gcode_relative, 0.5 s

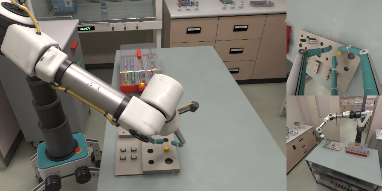R 396 -668 69, 25 40 -88, -48 -75 -47, 27, tips 0 -19 200, 18 10 199, -18 10 199. Base. Camera 151 -1183 629, 26 78 -57, 94 -34 -4

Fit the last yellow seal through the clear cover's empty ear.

G91 G1 X-0.7 Y-0.9 Z-0.7 A-11.5 B12.1 C9.9 S27.2
